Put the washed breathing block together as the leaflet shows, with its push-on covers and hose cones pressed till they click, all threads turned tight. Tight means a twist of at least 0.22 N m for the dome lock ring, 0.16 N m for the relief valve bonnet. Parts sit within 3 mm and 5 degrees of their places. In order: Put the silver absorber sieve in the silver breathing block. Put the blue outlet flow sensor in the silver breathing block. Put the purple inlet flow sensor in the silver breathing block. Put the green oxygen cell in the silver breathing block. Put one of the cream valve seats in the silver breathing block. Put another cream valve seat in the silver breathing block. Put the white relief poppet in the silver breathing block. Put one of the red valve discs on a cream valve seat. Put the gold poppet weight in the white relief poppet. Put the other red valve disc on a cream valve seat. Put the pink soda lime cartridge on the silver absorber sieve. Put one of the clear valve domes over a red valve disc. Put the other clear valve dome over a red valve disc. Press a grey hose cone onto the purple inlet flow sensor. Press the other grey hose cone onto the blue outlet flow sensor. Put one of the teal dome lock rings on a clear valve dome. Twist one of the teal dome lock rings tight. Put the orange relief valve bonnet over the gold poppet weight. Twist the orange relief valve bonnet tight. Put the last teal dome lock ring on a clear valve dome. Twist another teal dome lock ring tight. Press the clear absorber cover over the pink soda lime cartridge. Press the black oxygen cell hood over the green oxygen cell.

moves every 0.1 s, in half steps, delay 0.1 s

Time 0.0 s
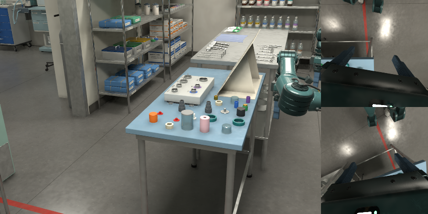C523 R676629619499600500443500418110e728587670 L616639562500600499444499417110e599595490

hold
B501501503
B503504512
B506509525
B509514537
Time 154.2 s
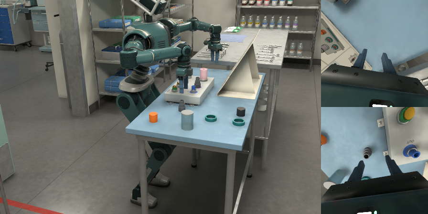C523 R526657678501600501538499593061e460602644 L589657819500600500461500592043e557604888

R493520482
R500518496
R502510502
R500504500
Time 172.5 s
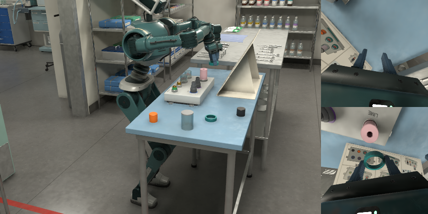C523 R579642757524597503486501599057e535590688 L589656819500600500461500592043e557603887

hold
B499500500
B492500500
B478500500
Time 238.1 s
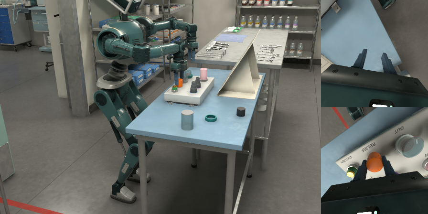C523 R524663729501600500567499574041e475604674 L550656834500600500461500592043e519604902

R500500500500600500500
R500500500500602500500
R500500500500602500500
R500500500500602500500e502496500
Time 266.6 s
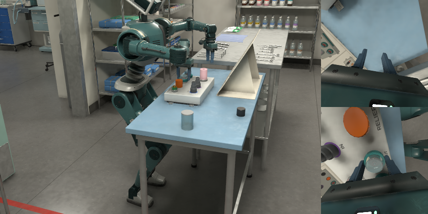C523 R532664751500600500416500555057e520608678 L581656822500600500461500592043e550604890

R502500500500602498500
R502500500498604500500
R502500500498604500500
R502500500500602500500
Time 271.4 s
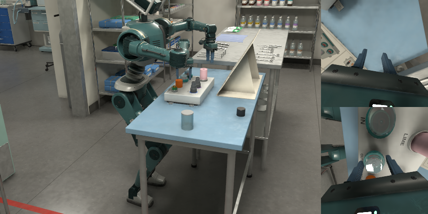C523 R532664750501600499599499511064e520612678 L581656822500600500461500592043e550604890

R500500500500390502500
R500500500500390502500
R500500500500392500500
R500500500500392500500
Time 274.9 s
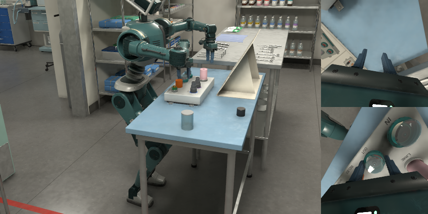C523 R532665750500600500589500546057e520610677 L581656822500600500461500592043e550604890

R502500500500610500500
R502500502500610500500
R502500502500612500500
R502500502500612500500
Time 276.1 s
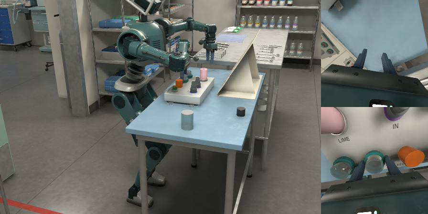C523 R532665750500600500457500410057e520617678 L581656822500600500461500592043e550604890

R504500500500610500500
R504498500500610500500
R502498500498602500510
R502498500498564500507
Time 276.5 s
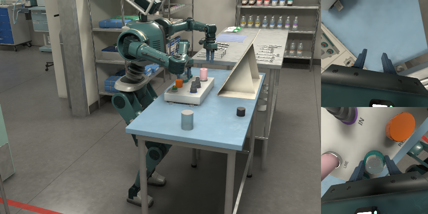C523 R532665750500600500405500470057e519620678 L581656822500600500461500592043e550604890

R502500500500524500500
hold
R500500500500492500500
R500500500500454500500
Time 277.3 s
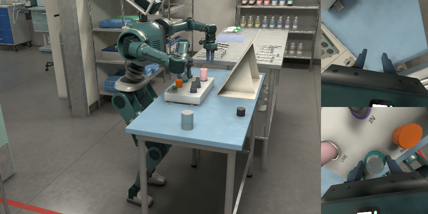C523 R532665750500600500426500433064e519619678 L581656822500600500461500592043e550604890

R502500500500394500500
R500500500500396500500
R500500500500396500500
R500500500500394500500
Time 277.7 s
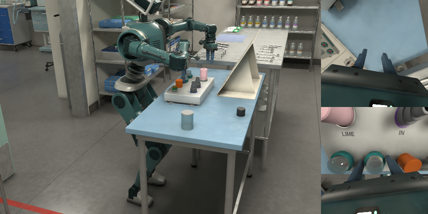C523 R532665750500600500497500400064e520616678 L581656822500600500461500592043e550604890

R500500500500394500500
R500500500500394500500
R500500500502394500500
R500500500502396500500
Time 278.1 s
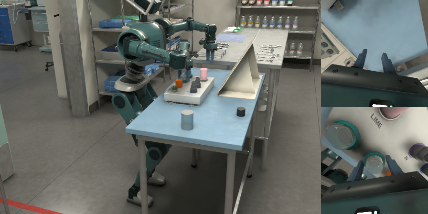C523 R532665751500600499570499428064e520614678 L581656822500600500461500592043e550604890

R500500498500396500500
R500500500500396500500
R500500500500396500500
R500500500500394500500
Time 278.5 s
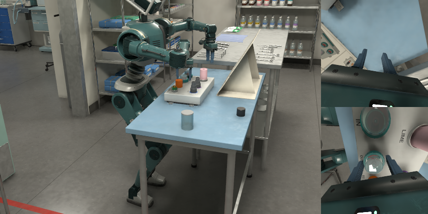C523 R532665750500600500600500500064e520612678 L581656822500600500461500592043e550604890

R500500500500402500500
R500500500500440500500
R500500500500478500500
hold
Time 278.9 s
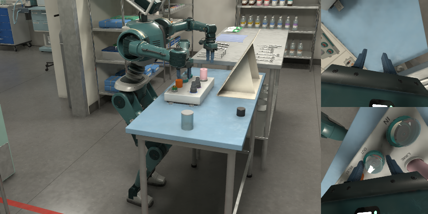C523 R532665750500600500584500554064e520611678 L581656822500600500461500592043e550604890

R500500500500500500489
hold
hold
hold
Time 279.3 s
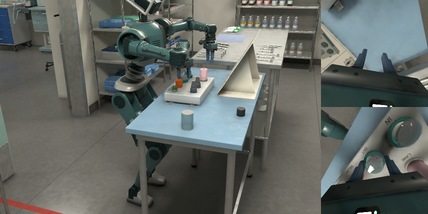C523 R532665750500600499584500554057e520611678 L581656822500600500461500592043e550604890

hold
R502500502500502500495
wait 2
R502500502500542500500
R502500502500586500500
R502500502500600498500
R502500502500602498500e500502500
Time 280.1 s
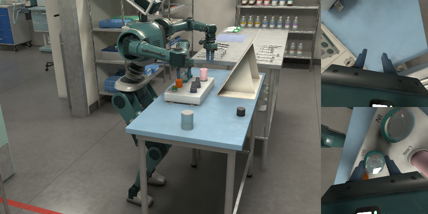C523 R532665750500600499597500526057e520612678 L581656822500600500461500592043e550604890

R502500502502602498500
R502500502502602498500
R504500502500602498500
R504500502500604500500
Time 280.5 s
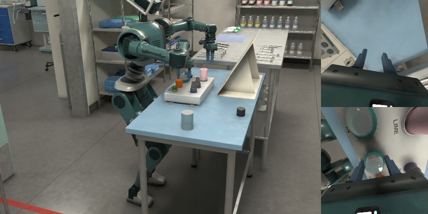C523 R532665750500600500588500452057e520613678 L581656822500600500461500592043e550604890

R504500502500604498500
R504500502500602498500
R504500500500602498500
R504500500500604498500
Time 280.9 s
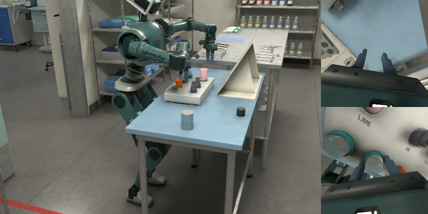C523 R532665750500600500530500405057e520615678 L581656822500600500461500592043e550604890

R504500500500602500500e500504502
R504500500500600500500
R504500500498584500500
R504500500498566500500
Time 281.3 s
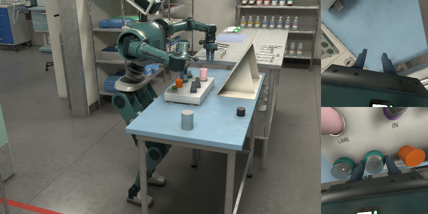C523 R532665750500600500456500410057e519617678 L581656822500600500461500592043e550604890

R504500500498548500500
R504498500498534500500
hold
hold
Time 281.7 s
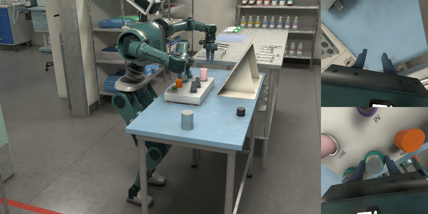C523 R532665750500600500426500433057e519618678 L581656822500600500461500592043e550604890

R504498500500504500500
hold
hold
R504498500498516498500
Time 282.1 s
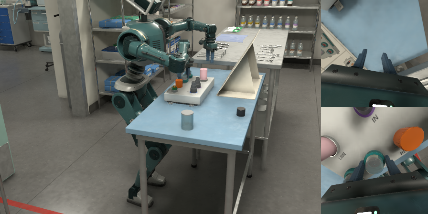C523 R532665750500600500425500434057e519619678 L581656822500600500461500592043e550604890

R504498500498526498500
R504498500500520500500
R502498500
hold
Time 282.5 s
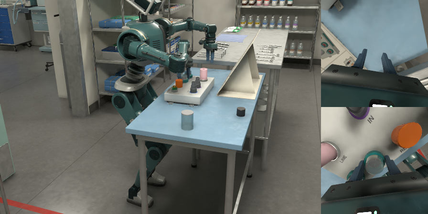C523 R532665750500600500418500443058e519619678 L581656822500600500461500592043e550604890

hold
R502498500500512498500
R502498500500520498500
R502498502500516500500
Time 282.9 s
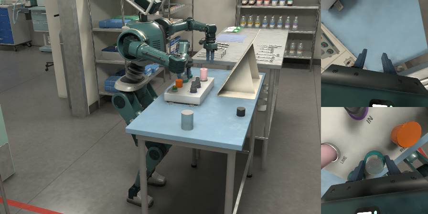C523 R532665750500600500416500445058e519619678 L581656822500600500461500592043e550604890

hold
hold
R502500502500512500500
R502500502500520500500
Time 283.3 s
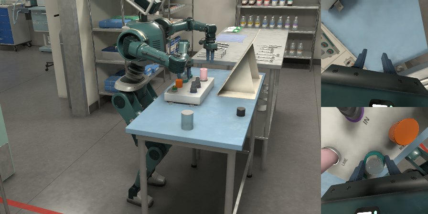C523 R532665750500600499413500451057e519619678 L581656822500600500461500592043e550604890

R502500502502516500500
hold
hold
R502500502500510498500
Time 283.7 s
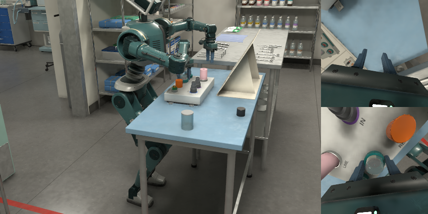C523 R532665750500600500409500459057e519619678 L581656822500600500461500592043e550604890

R502500502500518498500
R502500502500516500500
hold
hold
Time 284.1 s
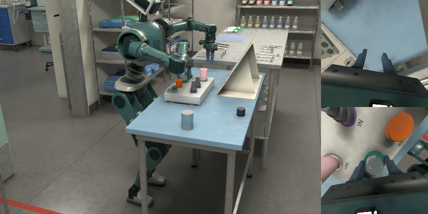C523 R532665750500600499406500465057e519620678 L581656822500600500461500592043e550604890

R500500500500500500500
hold
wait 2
R500500500500500500511
hold
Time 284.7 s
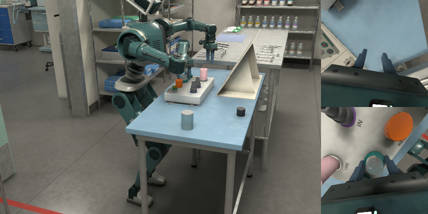C523 R532665750500600499406500466057e519620678 L581656822500600500461500592043e550604890

hold
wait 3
R500498500
R502482502502502500500
R504460500
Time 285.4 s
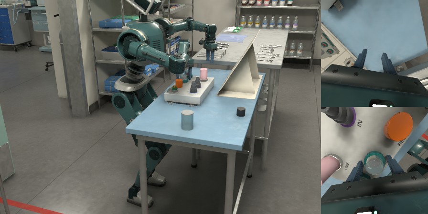C523 R532665750500600499406500466068e519620678 L581656822500600500461500592043e550604890

R510436491500502500500e504440490
R517416477500504500515e497412480
R520408453500506500500e478414463 Le502502500
R522414429e454416450
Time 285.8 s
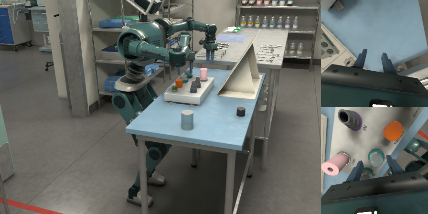C523 R534652748500600500405500468070e519608676 L581657822500600500461500592043e550604890

R521430409500504500500e437438439
R515446395500506500500e425464436
R512464384498506500500e417474438
R508478380498504500500e415488444
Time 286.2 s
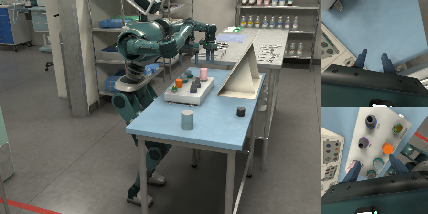C523 R538636729501600500404501471083e506595663 L581656822500600500461500592043e550605890

R506488380500504500500e414504450
R504498378500506500500
R502506378498506500500
R500510378498504500500
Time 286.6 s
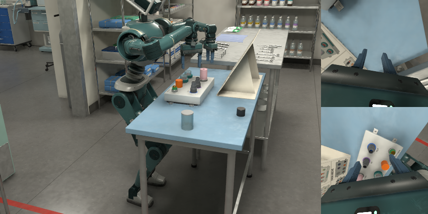C523 R539632703501600500403501475083e487594652 L581656822500600500461500592043e550605890

R496514380498504500500
R496520380498506500500
R494524382498506500500
R492526381498504500500
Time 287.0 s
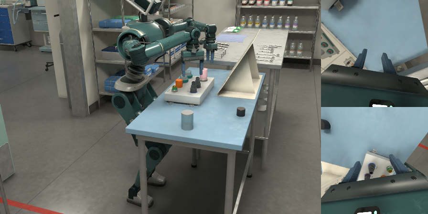C523 R538635676501600500402501479083e472599647 L581656822500600500461500592043e550605890

R490528381500504500500
R490532383500506500500
R488534385498506500500e474504499
R484536387498504500500
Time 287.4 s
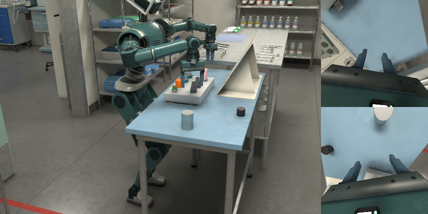C523 R535642650500600501402501482083e463602646 L581656822500600500461500592043e550605890

R479536395498504500500
R477536407498504500500
R477528429
R476520453498502500500
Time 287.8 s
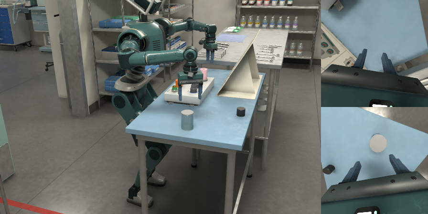C523 R530649627500600500401500485083e459603646 L581656822500600500461500592043e550604890

R485518475
R494520492
R500516500
R502508502
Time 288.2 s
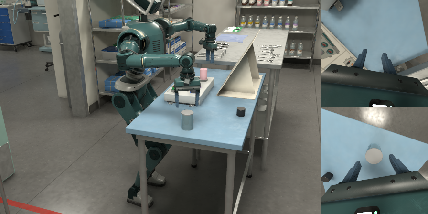C523 R527654620500600499401500486083e458604646 L581656822500600500461500592043e550604890

hold
hold
hold
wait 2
R502512500
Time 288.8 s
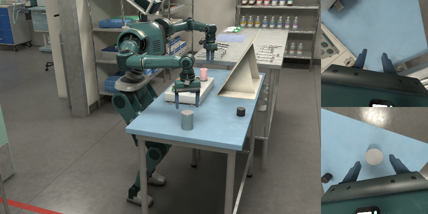C523 R527655620500600499401500486083e457605646 L581656822500600500461500592043e550604890

R502526500
R502540502
R500546502
R500546500
